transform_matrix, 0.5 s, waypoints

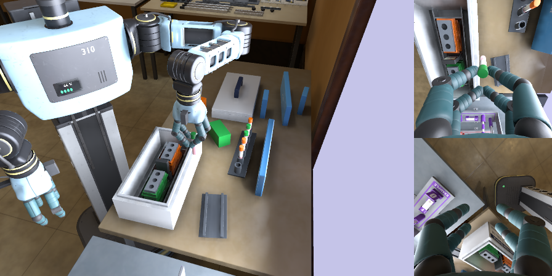R 362 -201 189, 0 0 -100, -100 6 0, 41, tips 19 -29 131, 19 29 131, -19 29 131, -19 -29 131. L 388 178 213, 1 1 -100, 79 62 1, 10, tips 19 13 131, 19 -14 130, -19 -6 128, -19 6 128. Base. Camera 878 -134 735, -60 45 -66, 60 80 0
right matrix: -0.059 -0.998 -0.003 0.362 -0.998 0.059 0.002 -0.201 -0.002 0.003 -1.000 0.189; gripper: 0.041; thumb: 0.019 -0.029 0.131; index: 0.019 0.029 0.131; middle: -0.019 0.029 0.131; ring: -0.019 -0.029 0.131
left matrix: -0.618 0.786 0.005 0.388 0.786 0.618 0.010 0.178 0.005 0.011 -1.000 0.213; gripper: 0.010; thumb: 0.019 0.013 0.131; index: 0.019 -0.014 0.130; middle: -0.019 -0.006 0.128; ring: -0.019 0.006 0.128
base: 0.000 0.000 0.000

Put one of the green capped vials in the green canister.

left matrix: -0.637 0.771 0.000 0.348 0.771 0.637 0.004 0.067 0.003 0.003 -1.000 0.198; gripper: 0.000; thumb: 0.019 0.002 0.127; index: 0.019 0.001 0.124; middle: -0.019 0.001 0.125; ring: -0.019 -0.001 0.125
